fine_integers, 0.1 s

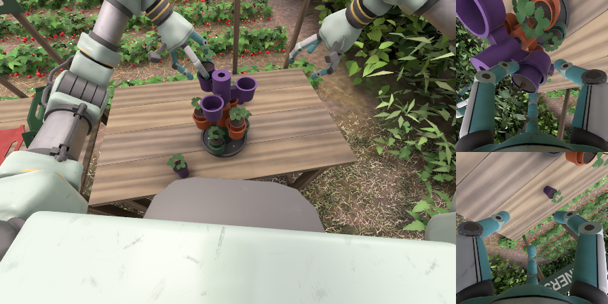R 605 -199 302, 33 30 -89, 67 60 45, 82, tips 0 -49 147, 42 24 147, -42 24 147. L 561 117 289, -1 -50 -87, 2 87 -50, 62, tips 0 49 146, 30 -15 149, -31 -15 148. Base. Camera 94 4 613, 49 4 -87, 7 -100 0
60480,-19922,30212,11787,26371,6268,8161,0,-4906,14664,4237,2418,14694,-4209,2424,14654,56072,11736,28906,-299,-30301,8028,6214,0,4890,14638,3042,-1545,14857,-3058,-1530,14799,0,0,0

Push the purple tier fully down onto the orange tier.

60466,-19917,30225,11786,26370,6273,8207,0,-4919,14663,4273,2427,14696,-4236,2451,14657,56019,11695,26702,-284,-30310,7977,4764,0,4897,14636,2280,-1379,14726,-2246,-1404,14643,20,-2,-1
